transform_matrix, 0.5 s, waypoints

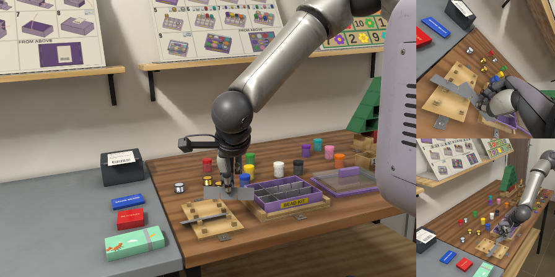R 448 101 91, 0 0 -100, 94 -35 0, 0, tips 13 32 104, 20 44 105, 6 44 106, -9 35 51. Base. Camera -138 321 367, 92 -29 -26, -32 -95 -7
matrix: 0.351 0.937 0.000 0.448 0.937 -0.351 0.003 0.101 0.003 -0.001 -1.000 0.091; gripper: 0.000; thumb: 0.013 0.032 0.104; index: 0.020 0.044 0.105; middle: 0.006 0.044 0.106; ring: -0.009 0.035 0.051
base: 0.000 0.000 0.000

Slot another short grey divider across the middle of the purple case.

matrix: 0.852 0.524 -0.001 0.475 0.524 -0.852 0.003 0.016 0.001 -0.003 -1.000 0.094; thumb: 0.013 0.035 0.103; index: 0.019 0.043 0.106; middle: 0.005 0.042 0.105
